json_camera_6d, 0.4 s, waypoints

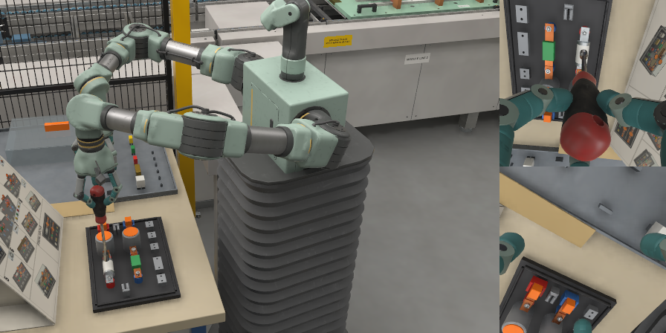R -437 -23 1812, -3 83 55, 96 -12 24, 104, tips 0 -60 147, 51 30 147, -52 30 147. L -363 78 1483, -3 83 56, -62 42 -66, 24, tips 0 21 145, 18 -7 144, -15 -12 144. Base. Camera 2027, 3 -83 -56
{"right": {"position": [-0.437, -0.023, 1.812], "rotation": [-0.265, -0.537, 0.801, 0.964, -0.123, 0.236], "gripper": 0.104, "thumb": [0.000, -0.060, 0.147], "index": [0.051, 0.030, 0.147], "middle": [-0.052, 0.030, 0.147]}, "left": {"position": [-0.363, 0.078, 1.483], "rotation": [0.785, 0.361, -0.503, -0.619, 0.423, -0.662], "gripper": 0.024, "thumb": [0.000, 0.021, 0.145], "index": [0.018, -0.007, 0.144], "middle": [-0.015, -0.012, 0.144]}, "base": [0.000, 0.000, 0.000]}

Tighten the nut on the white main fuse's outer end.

{"right": {"position": [-0.437, -0.023, 1.812], "rotation": [-0.264, -0.537, 0.801, 0.964, -0.123, 0.236], "gripper": 0.104, "thumb": [0.000, -0.061, 0.147], "index": [0.052, 0.030, 0.147], "middle": [-0.052, 0.030, 0.147]}, "left": {"position": [-0.357, 0.091, 1.470], "rotation": [0.898, -0.225, 0.378, 0.439, 0.507, -0.741], "gripper": 0.009, "thumb": [0.000, 0.004, 0.136], "index": [-0.004, 0.004, 0.131], "middle": [0.006, 0.002, 0.130]}, "base": [0.000, 0.000, 0.000]}
